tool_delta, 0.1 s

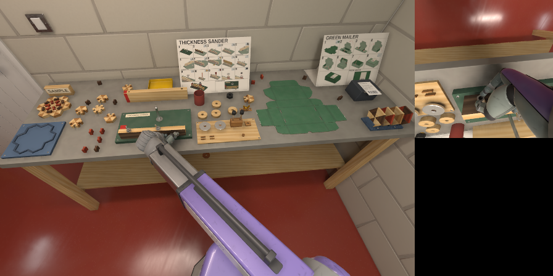R -153 737 575, 52 26 82, -40 92 -3, 0, tips 17 35 122, 16 61 122, 7 33 70, -8 28 64, -17 31 56. Base. Camera 780, 0 80 60, 100 0 0

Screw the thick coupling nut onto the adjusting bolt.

R500500500500500500500t502506498i501494498m500500500r500500499l501500501 B500500500
